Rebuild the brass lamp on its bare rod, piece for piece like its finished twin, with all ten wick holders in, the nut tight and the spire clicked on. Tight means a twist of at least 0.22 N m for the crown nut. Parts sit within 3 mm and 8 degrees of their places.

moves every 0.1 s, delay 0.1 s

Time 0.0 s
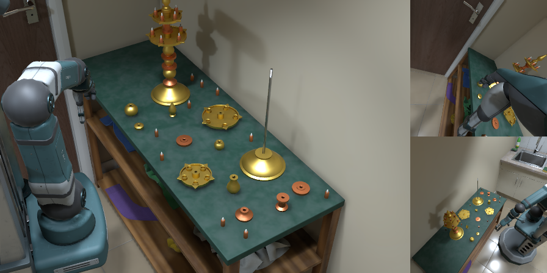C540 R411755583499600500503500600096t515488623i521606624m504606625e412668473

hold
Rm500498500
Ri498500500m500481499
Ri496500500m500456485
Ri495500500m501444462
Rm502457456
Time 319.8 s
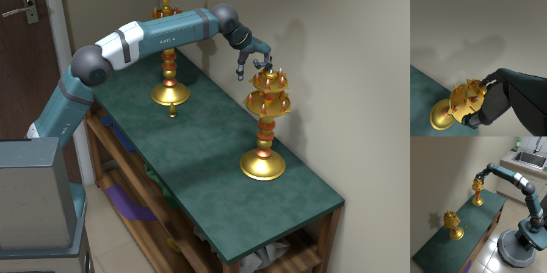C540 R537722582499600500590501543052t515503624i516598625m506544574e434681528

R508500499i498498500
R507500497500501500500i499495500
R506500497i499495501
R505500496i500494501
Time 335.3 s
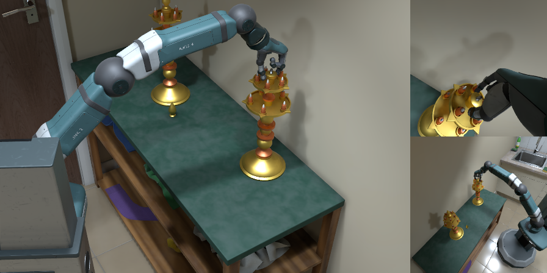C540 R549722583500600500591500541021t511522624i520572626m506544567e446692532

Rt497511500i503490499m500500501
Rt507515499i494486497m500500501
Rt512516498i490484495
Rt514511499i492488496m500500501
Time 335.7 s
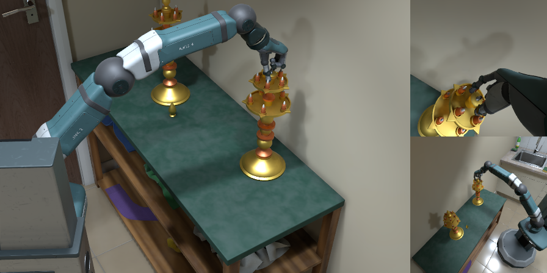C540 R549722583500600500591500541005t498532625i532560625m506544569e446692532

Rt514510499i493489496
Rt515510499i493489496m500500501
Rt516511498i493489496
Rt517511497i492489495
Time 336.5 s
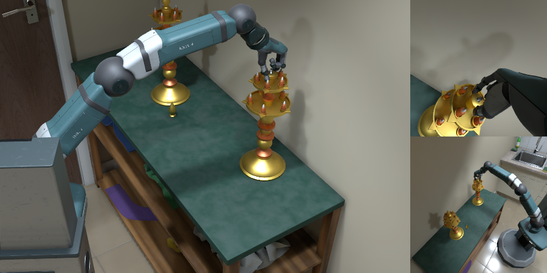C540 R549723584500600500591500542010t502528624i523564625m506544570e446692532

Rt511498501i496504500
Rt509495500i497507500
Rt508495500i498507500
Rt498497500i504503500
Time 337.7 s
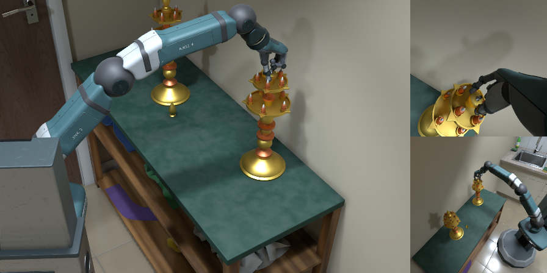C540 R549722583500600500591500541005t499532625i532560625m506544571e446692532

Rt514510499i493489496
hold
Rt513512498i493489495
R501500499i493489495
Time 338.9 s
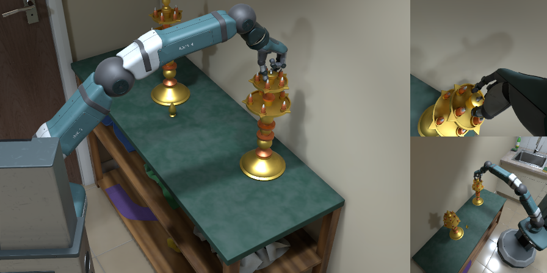C540 R549722583500600500591500541014t504526624i526566626m506544571e446692532

Rt493503500i506497500
Rt493506500i507495500
Rt495507500i503494500
Rt503510500i498491499
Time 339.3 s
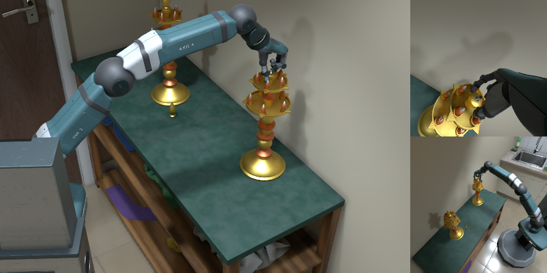C540 R549722583500600500591500541015t499526624i532568626m506544571e446692532

Rt510514499i492486497
Rt514516498i491484495
Rt515510499i493488496
hold
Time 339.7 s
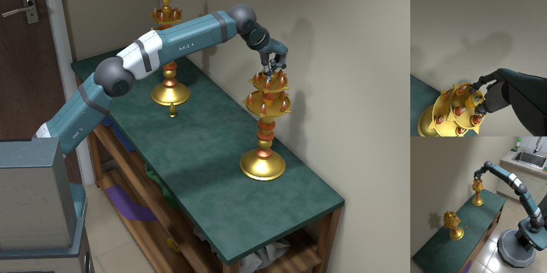C540 R549722583500600500591500541004t498533624i532560625m506544571e446692532

Ri493489496
Rt514510499
Ri492489496
hold
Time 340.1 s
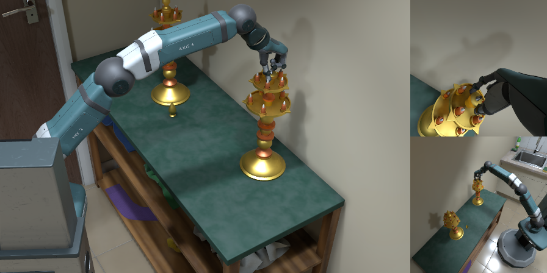C540 R549722583500600500591500541006t500531625i530560625m506544571e446692532

Rt513512498
Ri495489495
hold
Rt508514498i496489496
Rt502505499i500498499
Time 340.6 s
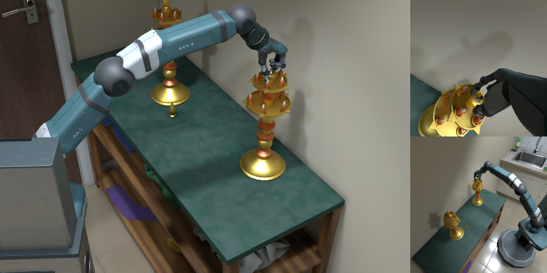C540 R549722583500600500591500541008t502529625i528561625m506544571e446692532

Rt497498499i503505500
Rt498496500i502506500
Rt502495500i497508500
Rt509494500i491507500
Rt513494500i487506500
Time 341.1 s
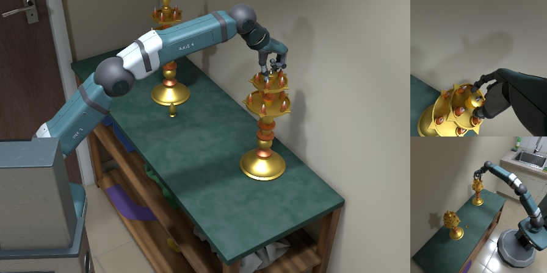C540 R549722583500600500591500541014t500526624i530567625m506544571e446692532

Rt499500500i501500500
Rt499501500i501499500m500500501
Rt504499500i496501500m500500503
Rt509498500m500500503
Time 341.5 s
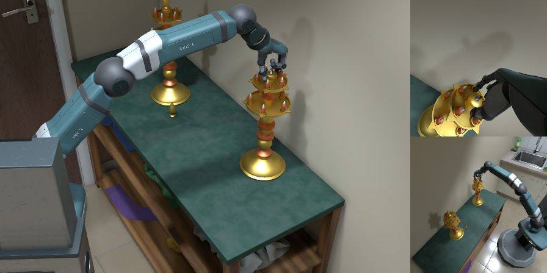C540 R549722583500600500591500541019t506523624i525571625m506544571e446692532

hold
Rt503506500i496498500m500500501
Rt501506500i498497500
Ri499497500
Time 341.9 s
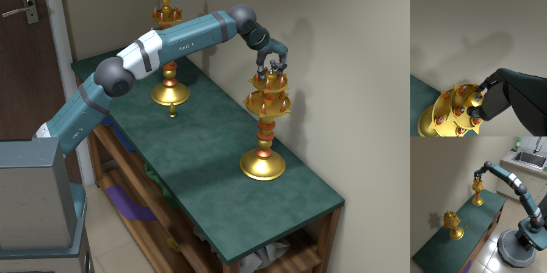C540 R549722583500600500591500541019t515524624i516572625m506543574e446692532

Rt501500500i500496500
Rt500502500i500499500
Rt501508498i501494499m500500499
Rt501515496i501489497m500500497
Rt502517495i502485496
Rt501516496m500500497
Rt501516496m500500497
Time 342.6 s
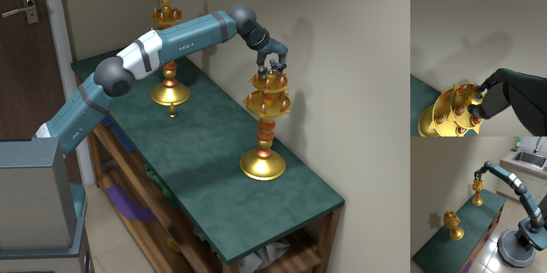C540 R549722583500600500591500541014t515527624i515569625m506543571e446692532

Rm500500497
Rm500500497
Rm500500497
hold
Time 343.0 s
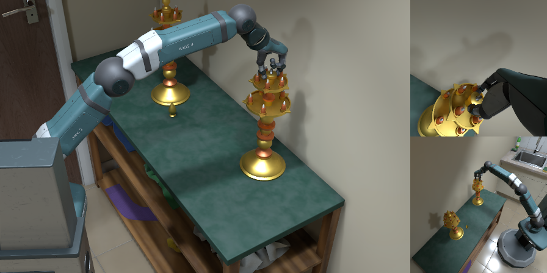C540 R549722583500600500591500541015t515527624i516569625m507544568e446692532

Rm500500497
hold
hold
Rm500501498
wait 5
Rt501513497i501488497m500500501
Rt500499500i500501500m500500502
Rt499495500i501505500m500500503
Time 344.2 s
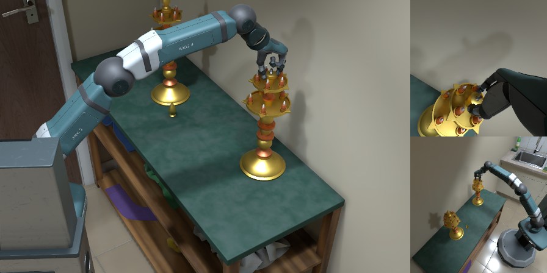C540 R549722583500600500591500541015t515526624i516569625m507545563e446692532

Rt494496500i506504500
Rt487501500i512500500m500500502
Rt483506500i516494500m500500502
Rt485509500i514492500
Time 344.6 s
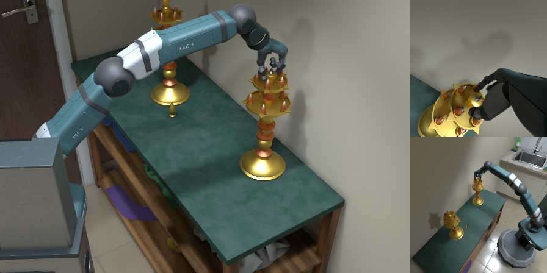C540 R549722583500600500591500541020t507523625i524572625m506545566e446692532

Rt495511500i506490499m500500502
Rt506514500i496487498
Rt513517499i491484496
Rt515512499m500500501
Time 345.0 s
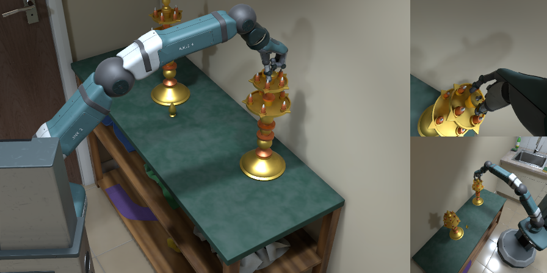C540 R549722583500600500591500541006t497532625i533561624m506544568e446692532

Rt515511499i493489496
Rt515511498i492489496
Rt516512497i492489495
Ri492489495
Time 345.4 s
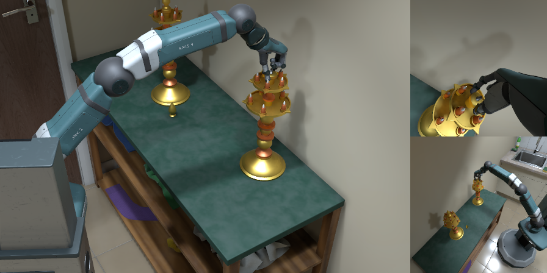C540 R549722583500600500591500541007t501531625i530561625m506544569e446692532

Rt515514496i492489495
Rt516515495i492489495m500500501
Rt517516495
Ri495488495
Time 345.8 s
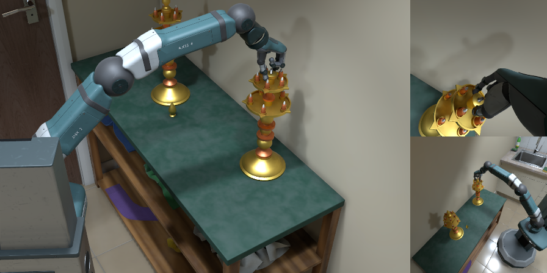C540 R548723584500600500591500542012t504527624i523564625m506544569e446692533

Rt509499500i495504500
Rt507497500i497506500
Rt505496500i498507500
Rt500498500i503504500
